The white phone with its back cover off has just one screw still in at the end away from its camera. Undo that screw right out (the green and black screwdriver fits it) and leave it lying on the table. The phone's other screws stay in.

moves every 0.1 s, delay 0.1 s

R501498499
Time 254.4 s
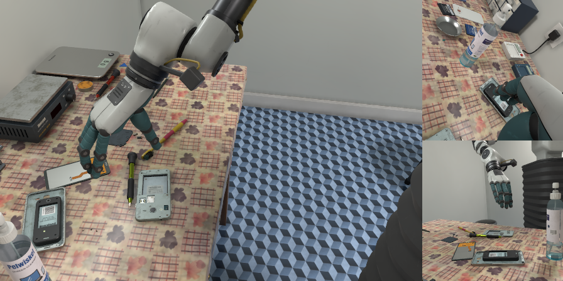C541 R467613363500600500418500443096t515488623i521606624m504606625r487607622l472604602e543524418

hold
Ri501500500r500489501l500498501
Ri502500500m501500500r500458494l502476507
Rm502500500r502436467l506446496
Rm502500500r503447447l507438468
Ri501500500r502475452l504461454
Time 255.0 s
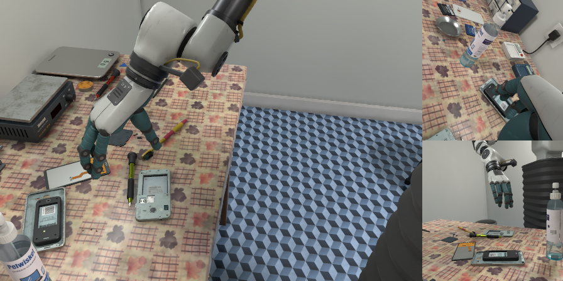C541 R467613363500600500418500443096t515488623i523605624m505606625r488565615l474579609e543524418

Rl501487464
Rl501500485
Rt500501500i500499500m500499500r500500498l501500494
R500501504499503500500t500512501i500485501m500488500l501500496
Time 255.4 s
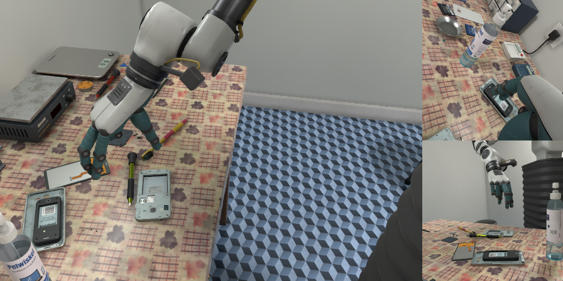C541 R467613363500600500418500443096t515488623i524605624m506606625r490540567l478539564e543524418

R498505512498507500500
R496509520497511500500t500514501i500487500m500488500
R494513526496514500500t500512500i500489500m500488500
R493515530495517500500t500513500i500488500m500488500
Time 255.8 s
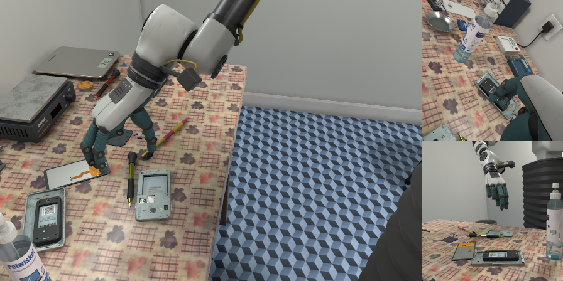C541 R466615367500600497413499450078t515500624i524590625m506595625r490540567l479539560e545526418

R493516532495518499500t500513500i500488500m500488500
R493515531495517499500t500512500i500488500m500488500
R493515530496517500500t500510500i500488500m500488500
R494512525496515500500t500509500i500489500m500488500
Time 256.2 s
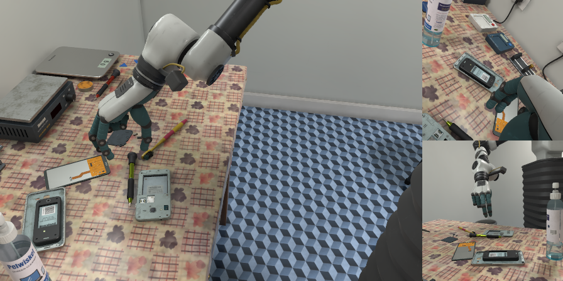C541 R462623382499599489403497475045t515517624i524574625m506578625r490540567l479539560e552536417

R496509518497511500500t500509500i500495500m500489500
R498504509499506501500t500508500i500496500m500495500
Rt500503500m500496500
R501498500i500499500
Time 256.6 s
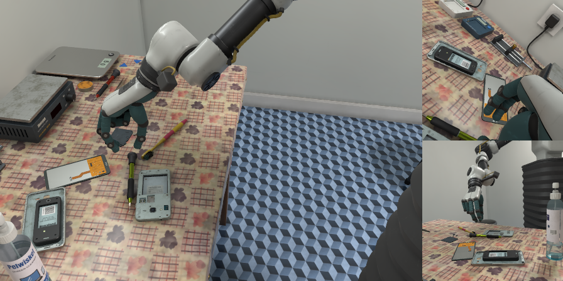C541 R460627388497599486401496488026t515526625i524567625m506567626r490540567l479539560e553540416

Rt500505499i500497499m500496499r500501499l500500499
Rt500502500i501500500m501500500
Rt500501500i500501500m500501500
Ri500501500
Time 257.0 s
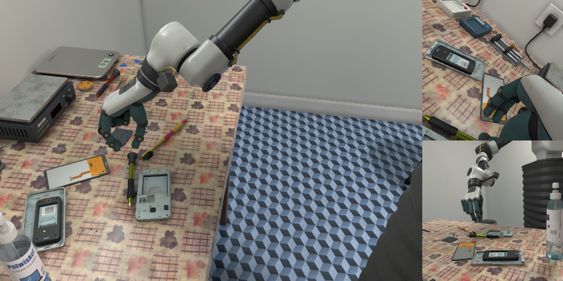C541 R460627389497599486401495489020t515529624i524564625m506564625r490540566l478539559e554540416

R502497498l501500501
R502495497
hold
hold
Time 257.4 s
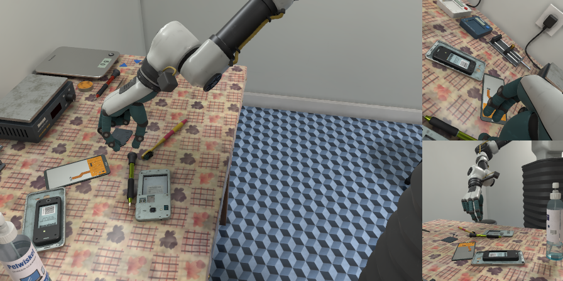C541 R460627388497599486401495489022t515528624i524565625m506566625r490541566l479539560e553540416

hold
R502499499
R502505499e499506500
R501513499e499515500
R501521499e498522499
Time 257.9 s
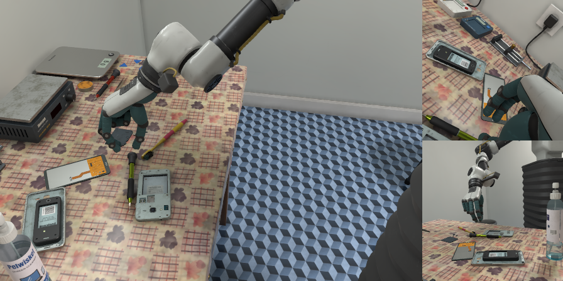C541 R461628388497599486401495488022t515528624i524565625m506566625r490541566l479539560e554540416

R500521499e497521500
R500517499e497516501
R500508499
hold
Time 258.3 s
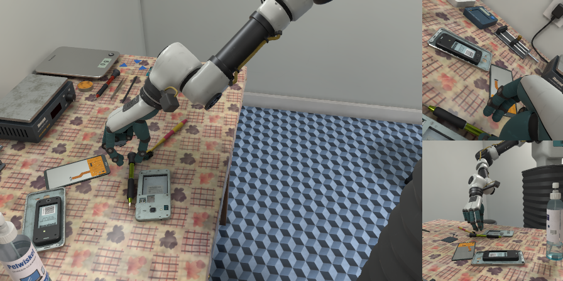C541 R460638388497599486401495489022t515528624i524565625m506566625r490541566l479539560e553549416

R502495498500500500500
hold
hold
hold
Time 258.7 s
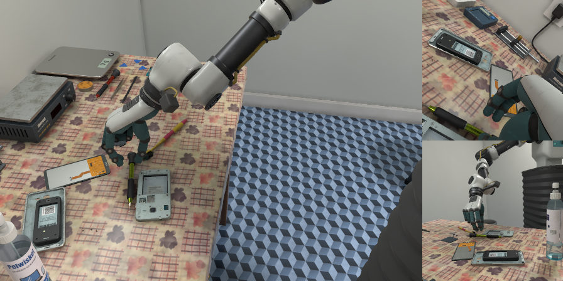C541 R461637388497599486401495489022t515528624i524565625m506566625r490541566l479539560e553549417

R500501500
R500504500
R499506499
R499507499
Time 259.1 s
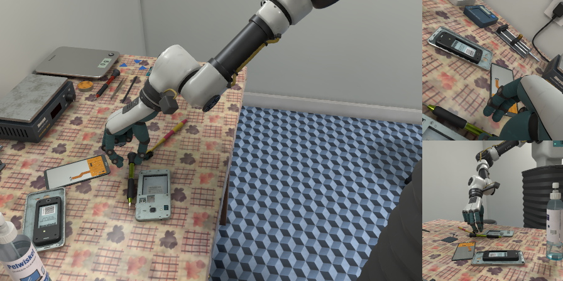C541 R460639388497599486401495489022t515528624i524565625m506566625r490541566l479539560e553551416

R500508499
R500509499
R497508499
R496507498
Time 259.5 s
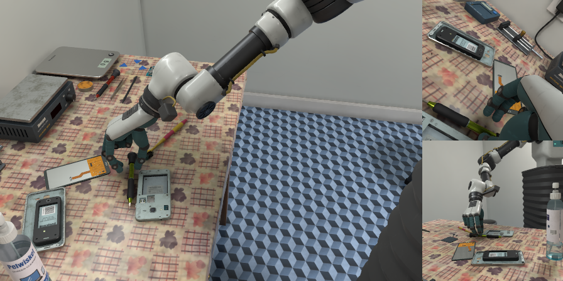C541 R459643388497599486401496489022t515528624i524565625m506566625r490541566l479539560e554556413

R496505498
R498503498
hold
hold
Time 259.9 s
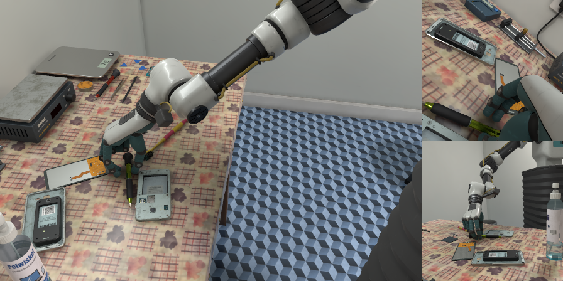C541 R458645388497599486401495489022t515528624i524565625m506566625r490541566l479539560e554561410

hold
Rt500505500i500496500m500495500
R502498499
R503498499t500505500m500495500
R503498499t500505500i500496500m500495500
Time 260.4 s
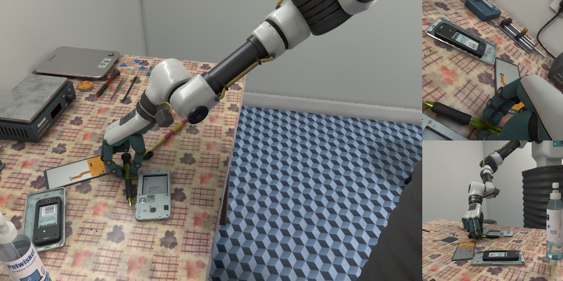C541 R458645388497599486401496489015t515532624i524562625m506561625r490541566l479539560e554561410

R503498499t500504500i500496500m500495500
R503498499t500504500i500496500m500495500
R503499499t500499499i500496500m500500499
R503499499i500496500
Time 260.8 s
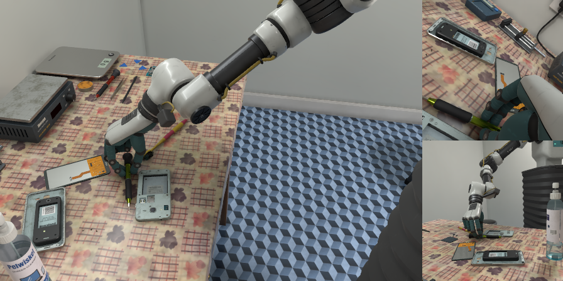C541 R459645388497599486401495489008t515535625i524558625m506558626r490541566l479539560e554560410

Rt500506498i499499499m500496498
Rt501518495i498495498m500491497r500500498l500500498
Rt503528490i498490496m499487495r500500497l500500497
Rt503529488i498487495m499486493l501500497
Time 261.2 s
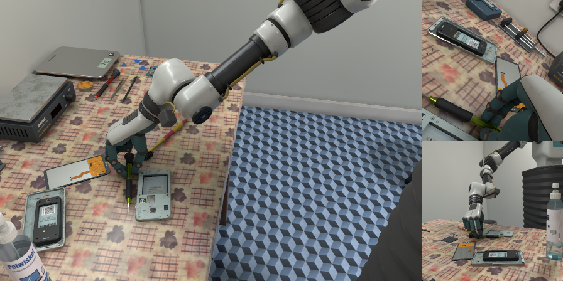C541 R459645388497599486401495489006t515536624i523557625m506557625r490541565l479539559e555560410

Rt503527488m499485492r500500497l501501497
Rr500500497
Ri497487494l500500498
Rr500500497l500500498
hold
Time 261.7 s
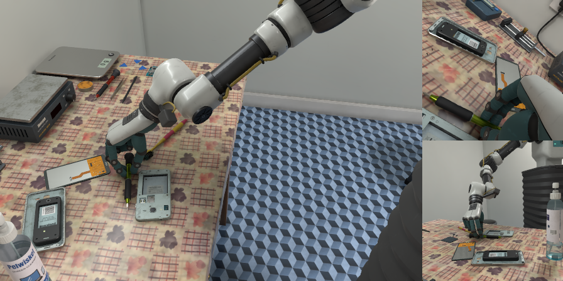C541 R459645388497599486401495489005t515537624i524557625m507557625r490540561l479540555e555560410

Rr500497498l500501498
hold
hold
hold
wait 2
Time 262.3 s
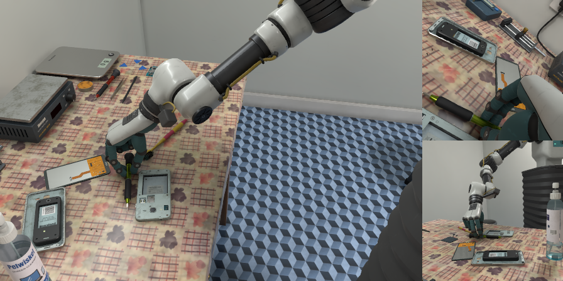C541 R459645388497599486401495489005t515537624i524557625m507557625r490538558l479540553e555560410

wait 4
R500487499503499501500
R500476499507498502500
R500472500512497504500
R501474501515496506500
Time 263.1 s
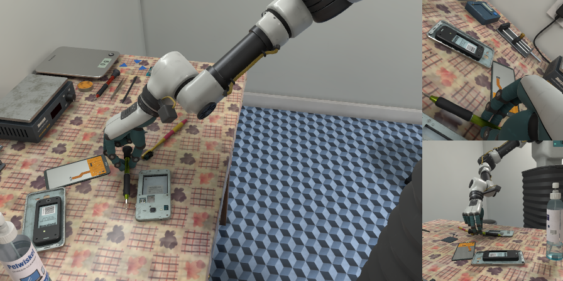C541 R459640389495600492401494487005t515537624i524557625m507557625r490538558l479540553e554556413

R501475502517496507500
R501476502517496507500
R502478502517496506500
R502479501517496506500
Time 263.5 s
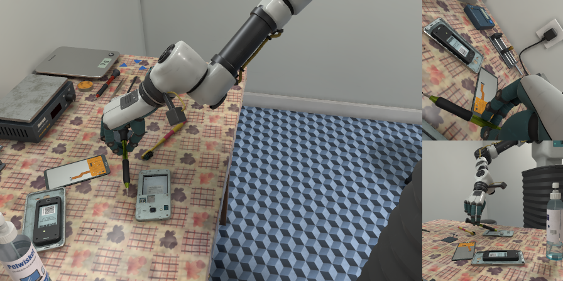C541 R459631391486598515403489479005t515537624i524557625m507557625r490537558l479540553e552546418

R503479500517495507500
R503479499517495507500
R504481498517495506500e480472498
R504482497517496506500e490487498
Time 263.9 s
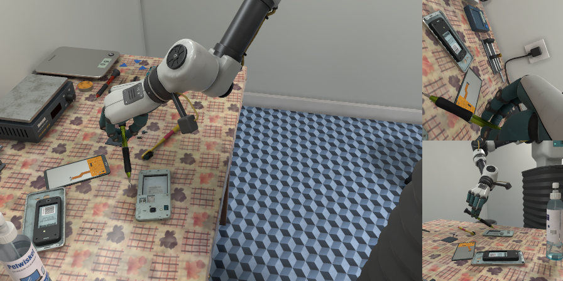C541 R459623392476590537406487470005t515537624i524557625m507557625r490538558l479540553e546534419

R505484497517496507500e514517503
R505486497517496507500e531540503
R506489497517496507500
R507492496517496507500
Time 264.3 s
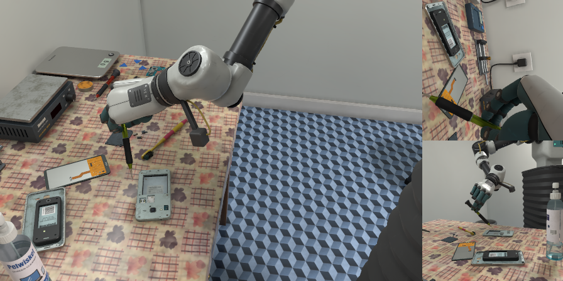C541 R460617392465576555409487461005t515537624i524557625m507557625r490537558l479540553e549538420

R507495495518496507500
R506496494518496506500
R506497494517495506500
R507498494517495507500
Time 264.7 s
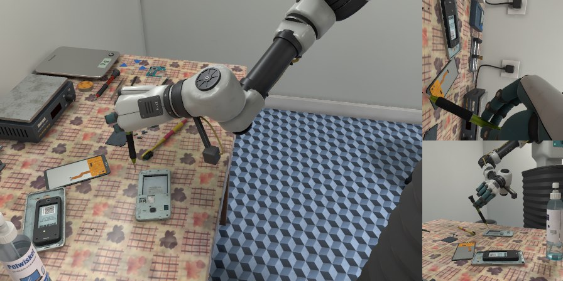C541 R463614390456557569412489453005t515537624i524557625m507557625r490537558l479540553e562556416

R508499494517496507500
R508501494517496507500
R508503493517495507500
R508507492517496506500
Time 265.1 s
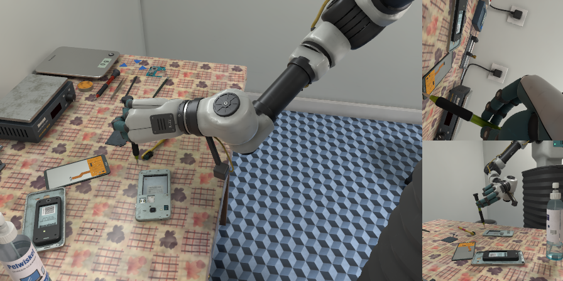C541 R465614389447534577416493446005t515537624i524557625m507557625r490537558l479540553e570568409

R506509492513497505500
R503510492509498503500
R501506495504498502500
hold
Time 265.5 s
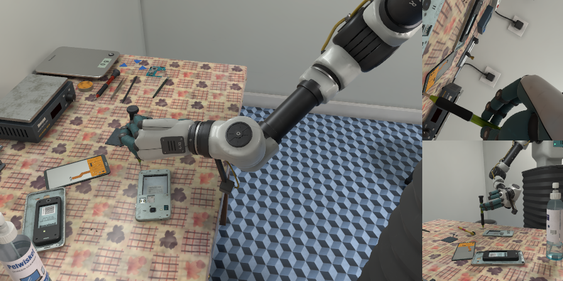C541 R467617386442518580419498442005t515537624i524557625m507557625r490537558l479540553e575575402

hold
hold
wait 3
R499499499
hold
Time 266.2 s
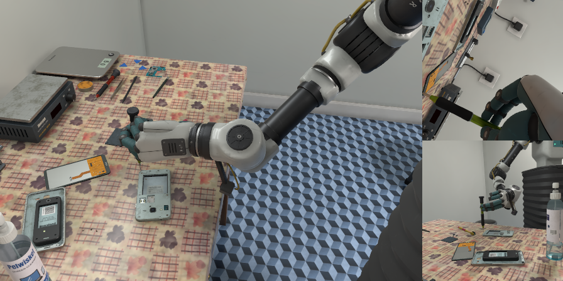C541 R467617386441517579419497441005t515537624i524557625m507557625r490537558l479540553e575576402

hold
hold
R500499498500500499500
R500500498500500498500
R500500498499500498500
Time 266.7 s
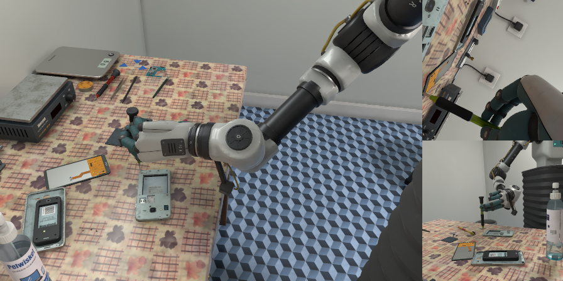C541 R467617386442518579419498441005t515537624i524557625m507557625r490537558l479540553e575576402

R500500498
R501499499499500499500
R501499499
hold
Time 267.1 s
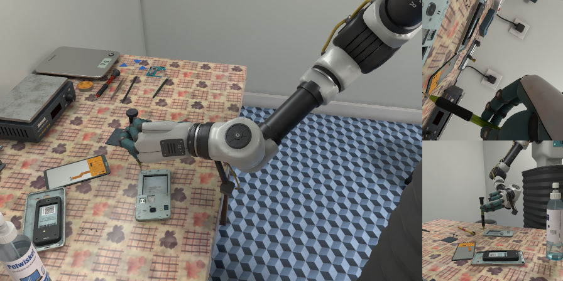C541 R467618386442520579419499441005t515537624i524557625m507557625r490537558l479540553e575576402

hold
R499501498
R499503498
R500504499
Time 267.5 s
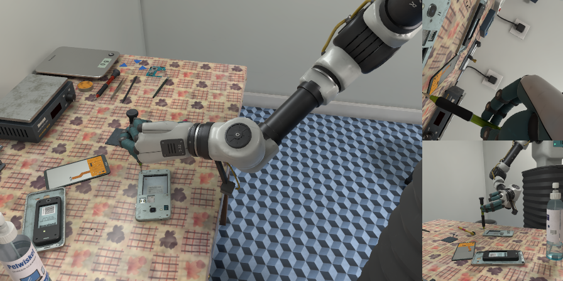C541 R467619385442520579419499441005t515537624i524557625m507557625r490537558l479540553e575576402

R500504499
hold
R500502499
R501502500500496499500
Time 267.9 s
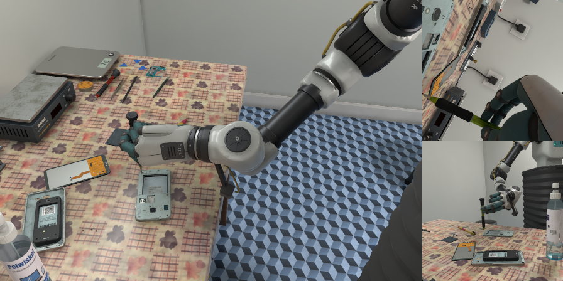C541 R467620385442520579419498441005t515537624i524557625m506557625r490537558l479540553e575577401

R501501501500490500500
R502501503500483500500
R503501504500477500500
R504501505500471499500
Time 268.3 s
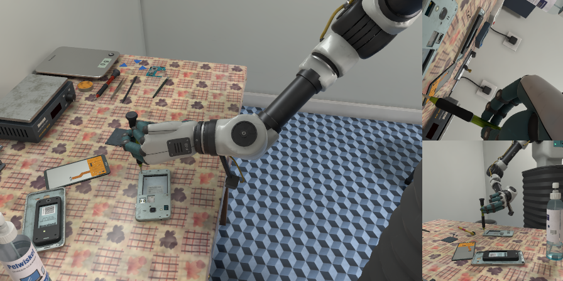C541 R467620386430519568430498428005t515537624i524556625m506557625r490537558l479540553e574571407

R504501505500467499500
R503501505500466499500
R502501505501465499500
R501501505501465499500
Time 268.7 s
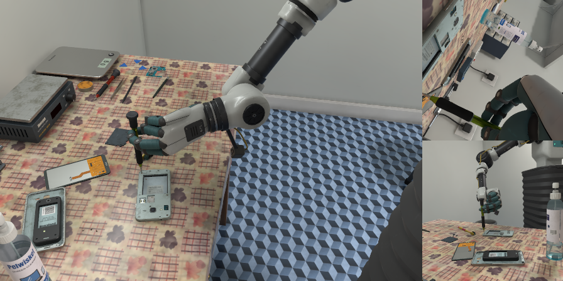C541 R468620386405518525474498403005t515537624i524557625m506557625r490537558l479540553e559545421

R501501506501468499500
R501501506500472498500
R501501504501479498500
R500500503501486498500
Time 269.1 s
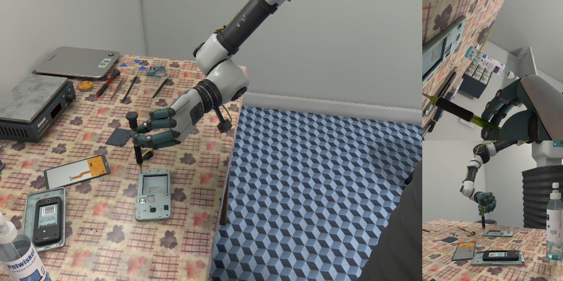C541 R468620387402519489510498401005t514537624i524556625m506557625r490537558l479540553e553541420

R500495501501493499500
R500491500
R501490499
R501492498
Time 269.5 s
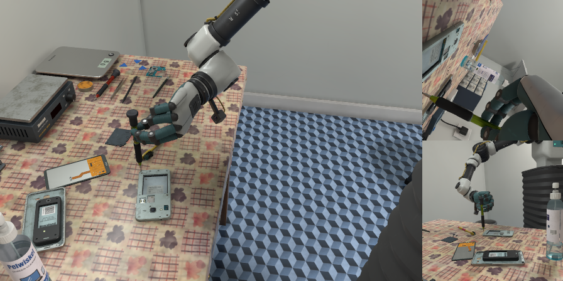C541 R468618387404520481519499402005t515537624i524557625m506557625r490537558l479540553e550540420

R501495498
hold
hold
R500498499500501500500
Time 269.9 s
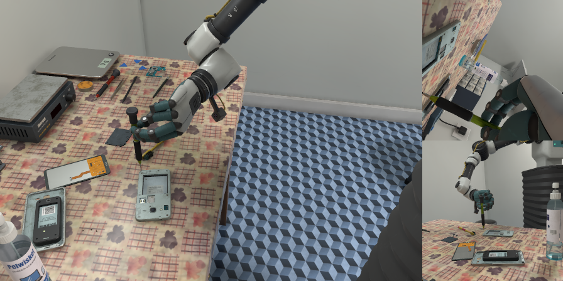C541 R468617387404520481519499402005t515537624i524557625m506557625r490537558l479540553e549537420

R501497497500506500500
R501497496500512500500
R501496494500518500500
R501497493500523501500
